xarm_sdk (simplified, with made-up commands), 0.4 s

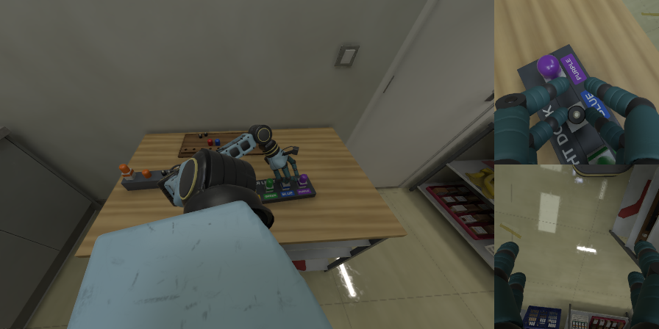R 411 -181 274, 0 0 -100, 0 100 0, 112, tips 19 -66 131, 19 66 131, -19 66 131, -19 -66 131. L 352 422 103, 51 -39 -77, -61 -80 0, 14, tips 19 15 131, 19 -15 131, -19 -16 131, -19 16 131. Base. Head 74 47. Camera 74 77 618, 18 65 -73, 96 -27 0
right.set_servo_cartesian([411.1, -181.3, 273.5, -180.0, -0.1, 180.0])
right.set_gripper_position(850)
right.move_thumb(18.6, -65.8, 131.2)
right.move_index(18.6, 65.7, 131.2)
right.move_middle(-18.6, 65.7, 131.2)
right.move_ring(-18.6, -65.7, 131.2)
left.set_servo_cartesian([352.4, 422.3, 103.5, 179.9, -39.9, -37.2])
left.set_gripper_position(104)
left.move_thumb(18.6, 14.9, 130.9)
left.move_index(18.6, -14.9, 130.9)
left.move_middle(-18.6, -15.8, 131.2)
left.move_ring(-18.6, 16.0, 131.3)
base.move(0.0, 0.0, 0.0)
head.move(74.2, 47.2)

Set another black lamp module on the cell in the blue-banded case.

right.set_servo_cartesian([411.2, -181.3, 273.4, -180.0, -0.1, 180.0])
left.set_servo_cartesian([351.4, 423.9, 96.7, 179.9, -39.9, -37.2])
left.move_thumb(18.6, 15.1, 131.0)
left.move_index(18.6, -15.6, 131.0)
left.move_middle(-18.6, -7.2, 128.3)
left.move_ring(-18.6, 7.0, 128.3)
head.move(74.0, 47.2)
